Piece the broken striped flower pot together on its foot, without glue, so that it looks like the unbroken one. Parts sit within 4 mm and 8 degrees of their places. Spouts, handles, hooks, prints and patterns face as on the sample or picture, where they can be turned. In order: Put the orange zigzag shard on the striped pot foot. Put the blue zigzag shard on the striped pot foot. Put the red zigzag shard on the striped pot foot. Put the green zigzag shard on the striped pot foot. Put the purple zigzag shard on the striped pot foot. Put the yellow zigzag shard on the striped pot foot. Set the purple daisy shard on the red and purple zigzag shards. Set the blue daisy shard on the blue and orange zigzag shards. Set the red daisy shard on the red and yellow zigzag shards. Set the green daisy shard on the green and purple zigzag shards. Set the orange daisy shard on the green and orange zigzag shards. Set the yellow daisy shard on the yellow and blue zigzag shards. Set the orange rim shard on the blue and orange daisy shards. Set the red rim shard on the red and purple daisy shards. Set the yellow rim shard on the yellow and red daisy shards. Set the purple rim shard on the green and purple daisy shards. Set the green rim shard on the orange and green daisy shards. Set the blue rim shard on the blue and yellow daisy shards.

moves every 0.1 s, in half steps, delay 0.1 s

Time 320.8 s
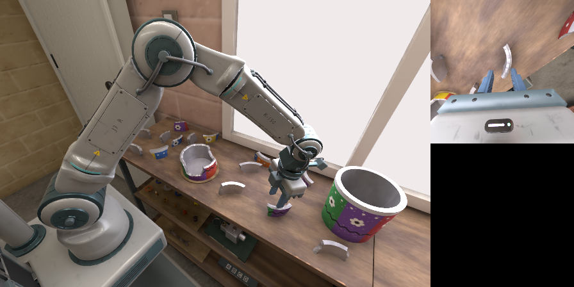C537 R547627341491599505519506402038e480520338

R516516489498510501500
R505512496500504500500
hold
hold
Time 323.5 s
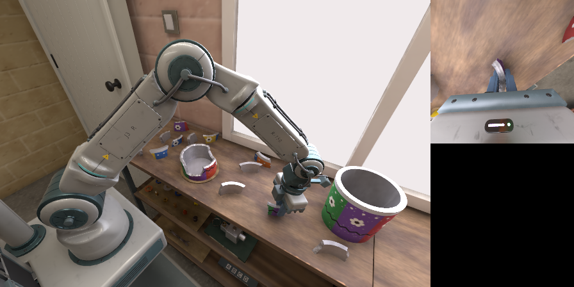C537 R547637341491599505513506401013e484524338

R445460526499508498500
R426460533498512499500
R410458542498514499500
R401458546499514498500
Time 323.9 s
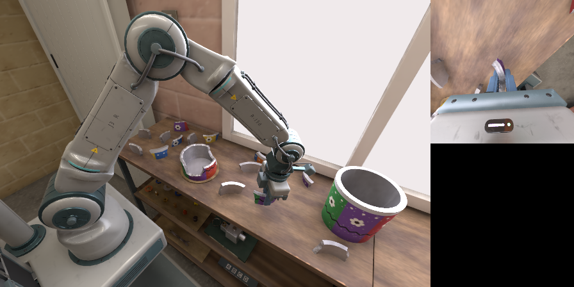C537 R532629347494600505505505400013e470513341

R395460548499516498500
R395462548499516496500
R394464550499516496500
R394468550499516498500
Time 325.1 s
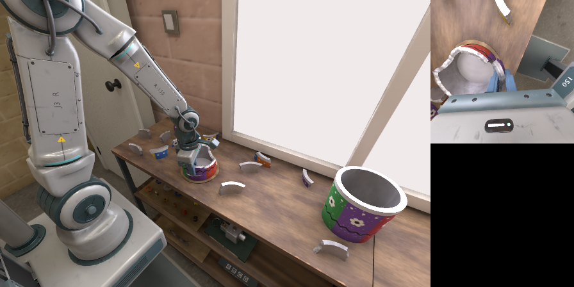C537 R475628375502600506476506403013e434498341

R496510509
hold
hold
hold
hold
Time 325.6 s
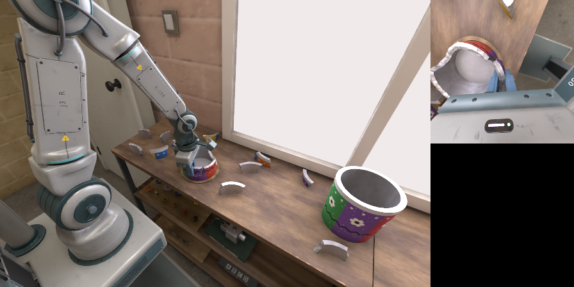C537 R475629376502600505476506403013e434498342

hold
R501500504
R502502508500502500500
R501502512
R501504510
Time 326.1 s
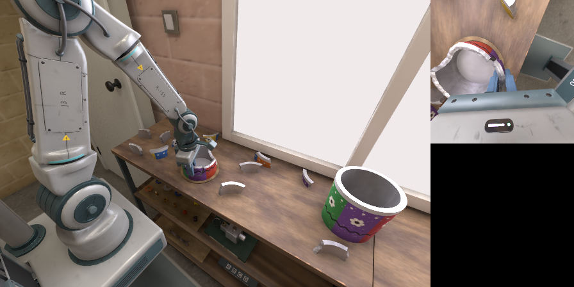C537 R475630378502600505475506403013e435499343

R500504508
R502506508
R502506508
R502508508
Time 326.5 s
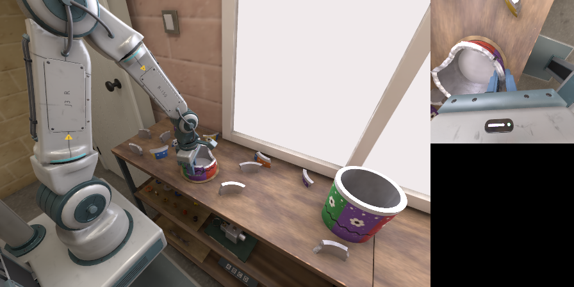C537 R475631380502600505475506403013e436499346

R502508506
R501510504
R501510502
R500510500
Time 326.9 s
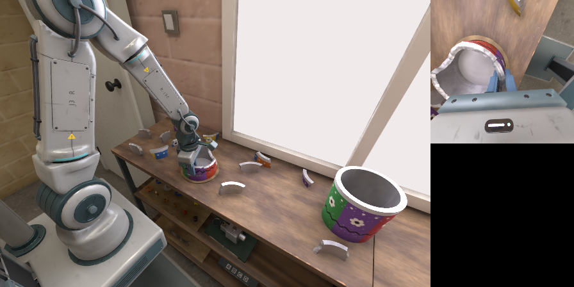C537 R475633381502600505475506403013e437500347

R500508500
R500506500
R500500500
hold
hold
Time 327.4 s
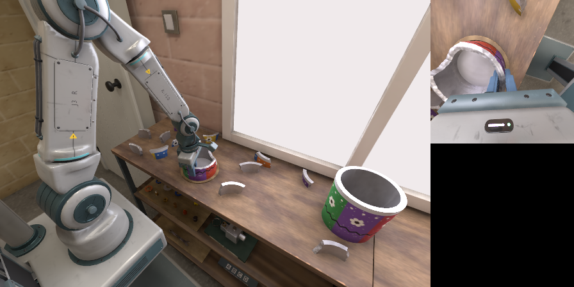C537 R475634381502600505475506403013e438501348

hold
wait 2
R500500500500500500525
hold
hold
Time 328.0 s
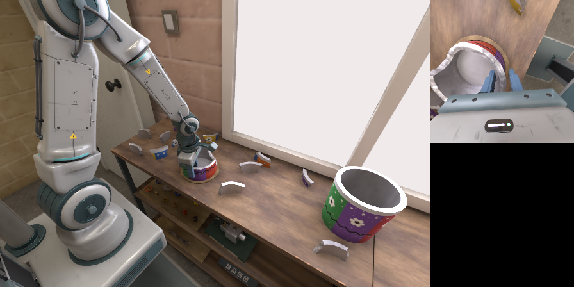C537 R475634381502600505475506403038e438501348

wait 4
R500498500
R500496500
R500490500
R500480500
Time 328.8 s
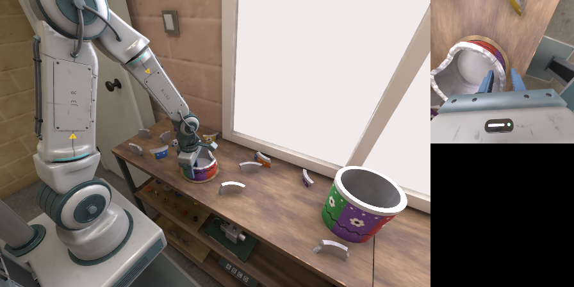C537 R475633381502600505475506403038e437500348

R499464498
R496450499500502500500
R485446506
R470450519499504502500
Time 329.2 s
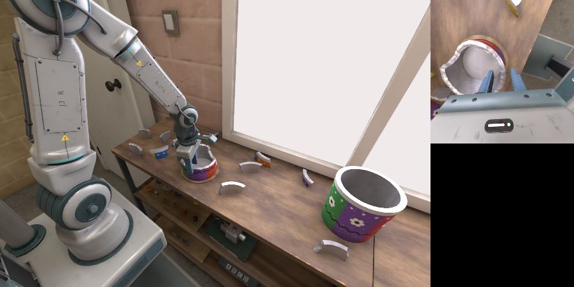C537 R474624381502600505474506404038e431497340

R449466533497508505500
R430482546495510505500
R415494559495512505500
R406500566495514505500
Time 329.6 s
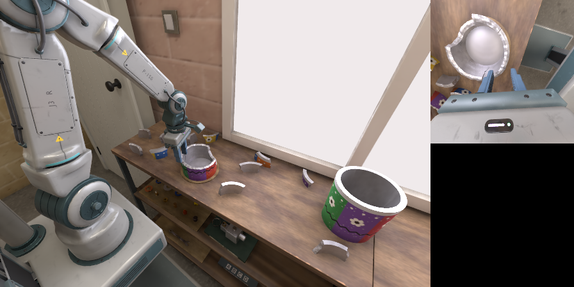C537 R463619388500600503469503405038e427496338

R400506565493514506500
R400506567493514506500
R400508567493514506500
R400508567493514506500
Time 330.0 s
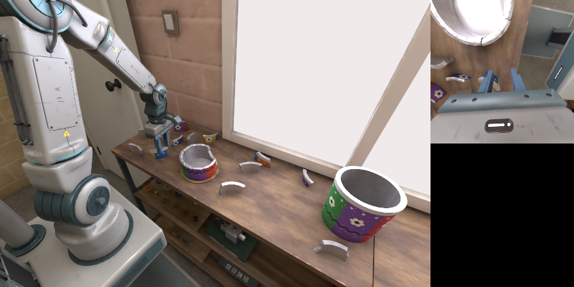C537 R439620404496600498458496409038e422498348

R400510567495514505500
R402512565495514505500
R407518561495512505500
R416524557495512505500
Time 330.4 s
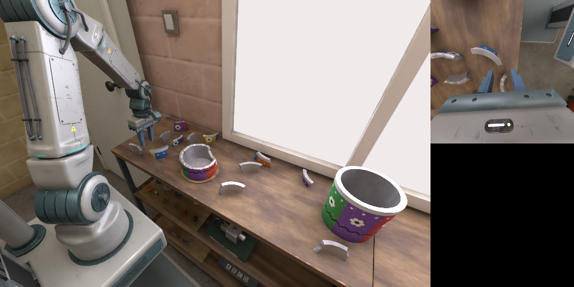C537 R418623418492599494449491414038e417503359

R431530544495510504500
R451532532497506503500
R470528519499504502500
R486520510
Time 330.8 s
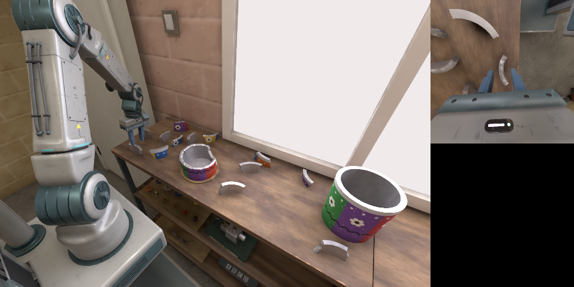C537 R407628425489599492445487417038e413507368

R495510504
hold
hold
hold
hold
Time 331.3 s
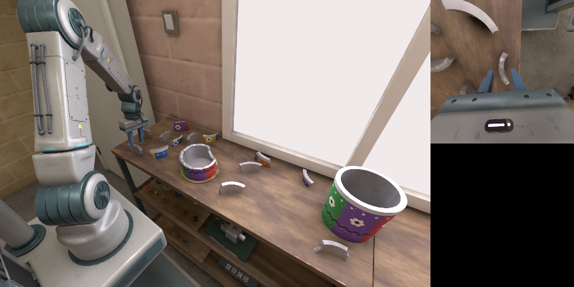C537 R406630426489599492445487418038e413509370

R500506500
R500514500500502500500
R498526501
R498536499
R497538497
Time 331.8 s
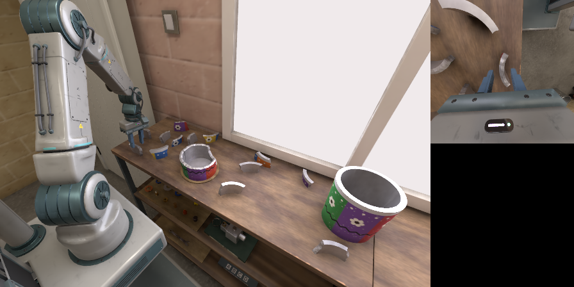C537 R406634426489599492444487418038e412511373

R498532499
R498524499
R498516499
R499508498
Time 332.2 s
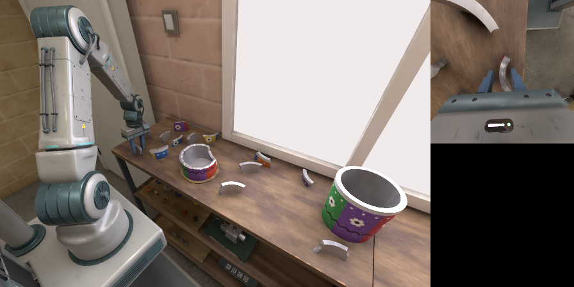C537 R405641426489599492444487418038e412513377

hold
hold
R500500500500500500462
hold
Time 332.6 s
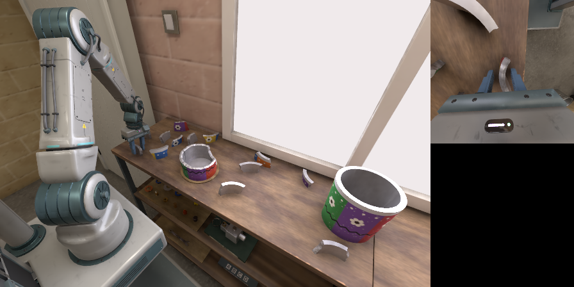C537 R405641426489599492444487418036e412514377

hold
hold
R500498500
R500496500
R500488500
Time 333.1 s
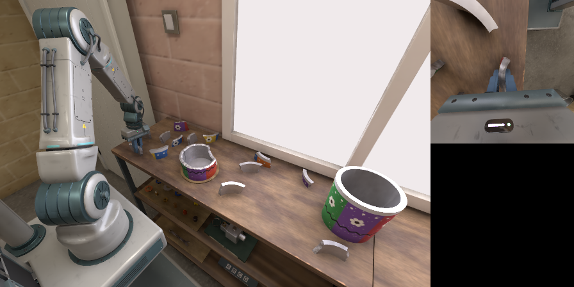C537 R405641426489599492444487418013e412513377

R502478501
R504460505
R510444512500502500500
R530436519500506500500
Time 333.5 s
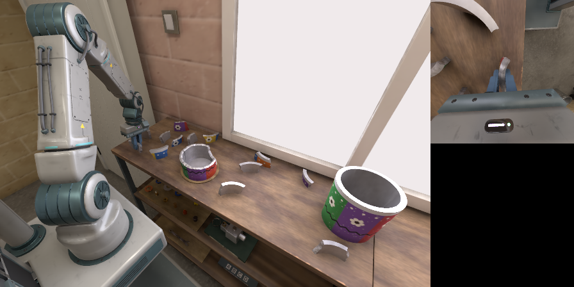C537 R406633427489599492444487418013e412510372

R555438520499510498500
R584446520499514498500
R604452517499518498500
R619460510501522496500
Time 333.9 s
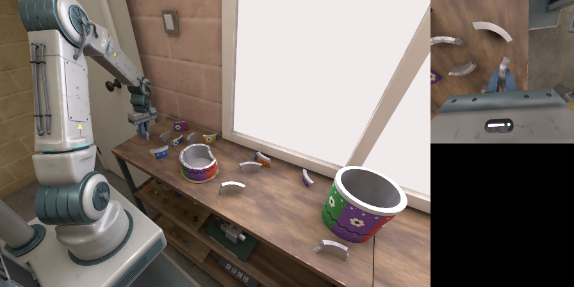C537 R419623431489599493437488423013e416508369

R622466507501524496500
R623468501501524496500
R624470497499524496500
R624470490501524496500
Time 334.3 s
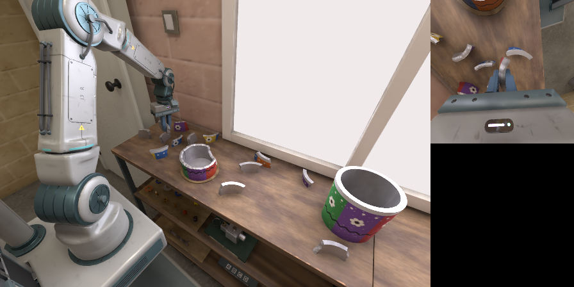C537 R445615432491599495424490435013e423507367

R622472485501524496500
R622474476501524496500
R620476469499526498500
R618480461501526498500
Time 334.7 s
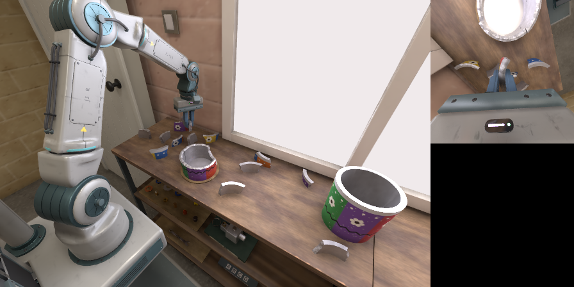C537 R471609428493600497414492450013e431508367

R613488452501524496500
R602506442501522496500
R586526437501520498500
R562550431499516498500
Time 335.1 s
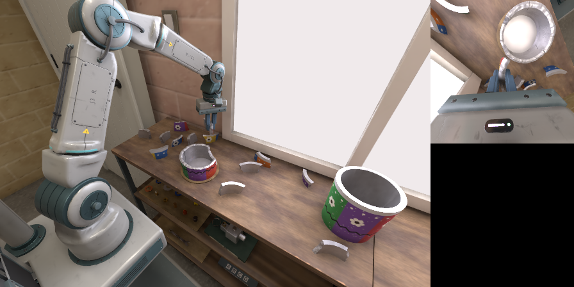C537 R494609417494600499406494466013e439509366

R538566434499510498500
R512568447499506498500
R499560459
R491544474
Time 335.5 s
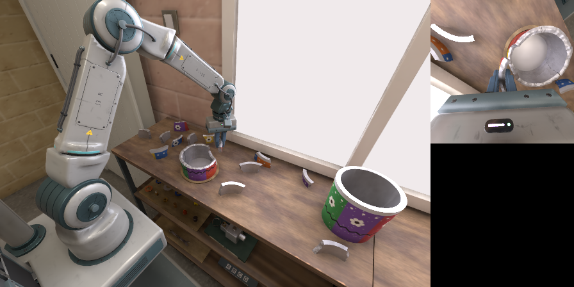C537 R501624403495600499404495473013e446511366

R490528486
R495512495
R498504499
hold
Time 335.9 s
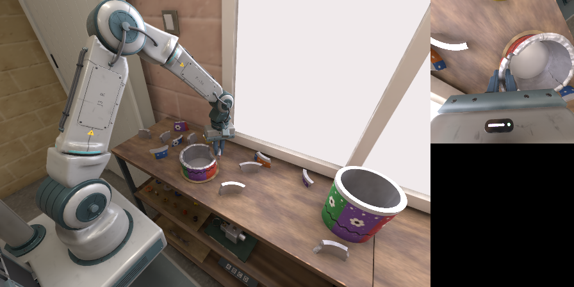C537 R499628402495600499404495473013e446512366

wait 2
R496500499
R493500498
R491502496
R489504497
